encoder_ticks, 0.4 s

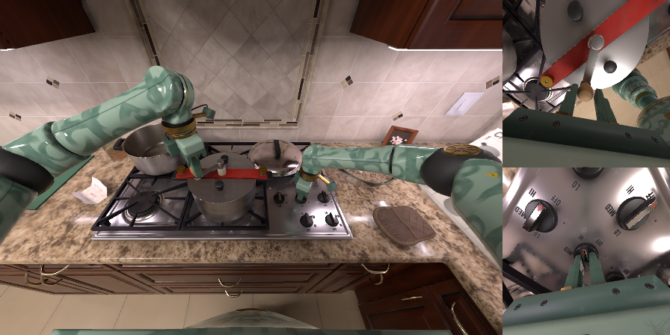R joints 83 28 -113 73 110 -72 7, 513 -201 35, 0 1 -100, -86 51 0, 13. L joints 80 35 -68 104 135 -136 -114, 441 159 262, 0 0 -100, -77 -64 0, 31. Torso joints 466. Base. Head 0 45. Camera 111 1 596, 71 0 -71, 0 -100 0
2997,2372,762,2882,3302,1227,2129,13,2962,2449,1273,3234,3579,504,756,31,466,0,0,2048,2049,2559

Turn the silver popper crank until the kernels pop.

2997,2373,763,2877,3305,1224,2126,0,3026,2431,1184,3268,3564,603,1064,31,466,0,0,2048,2049,2559
